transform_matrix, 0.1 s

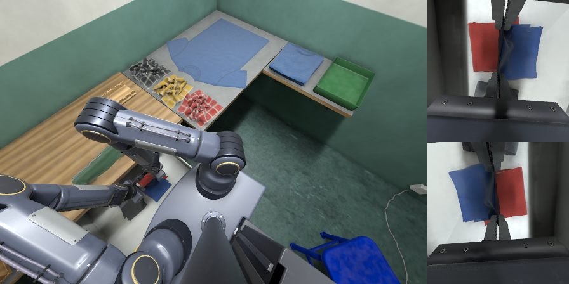R 366 2 697, 15 18 -97, 99 -8 14, 3. L 374 103 701, 12 -15 -98, -99 8 -14, 3. Base. Head -55 66. Camera 7 -48 1534, 23 -33 -91, -82 -57 0
right matrix: 0.051 0.987 0.149 0.366 0.981 -0.078 0.180 0.002 0.189 0.137 -0.972 0.697; gripper: 0.003
left matrix: -0.100 -0.987 0.122 0.374 -0.985 0.080 -0.153 0.103 0.141 -0.136 -0.981 0.701; gripper: 0.003
base: 0.000 0.000 0.000
head: -0.959 1.151

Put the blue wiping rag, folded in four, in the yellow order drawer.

right matrix: 0.029 0.965 0.261 0.378 0.983 -0.075 0.166 0.000 0.179 0.252 -0.951 0.686; gripper: 0.000
left matrix: -0.117 -0.963 0.241 0.387 -0.984 0.079 -0.162 0.102 0.138 -0.256 -0.957 0.690; gripper: 0.000
head: -0.957 1.152
